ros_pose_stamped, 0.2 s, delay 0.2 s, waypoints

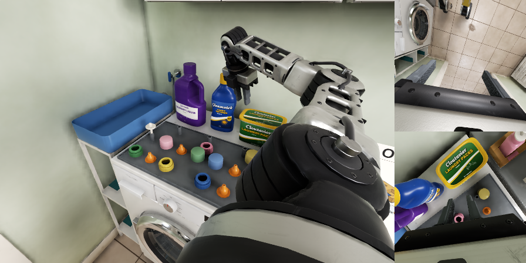R 219 -715 224, -16 -30 -94, -88 48 0, 30. L 379 140 451, 0 0 -100, 0 100 0, 110. Base. Head -63 34. Camera 80 -79 514, 37 -74 -56, -89 -45 0
right_pose: {position: {x: 0.2194, y: -0.7147, z: 0.2236}, orientation: {x: 0.504, y: -0.846, z: 0.089, w: 0.150}}
right_gripper: {position: 0.0299}
left_pose: {position: {x: 0.3787, y: 0.1399, z: 0.4509}, orientation: {x: 0.000, y: 1.000, z: 0.000, w: 0.001}}
left_gripper: {position: 0.1100}
base: {forward: 0.0000, left: 0.0000, turn_left: 0.000}
head: {pan: -1.101, tilt: 0.600}

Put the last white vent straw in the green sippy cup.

right_pose: {position: {x: 0.2683, y: -0.6919, z: 0.2086}, orientation: {x: 0.495, y: -0.851, z: 0.087, w: 0.152}}
left_pose: {position: {x: 0.3788, y: 0.1399, z: 0.4508}, orientation: {x: 0.000, y: 1.000, z: 0.000, w: 0.001}}
base: {forward: -0.0003, left: 0.0000, turn_left: 0.000}
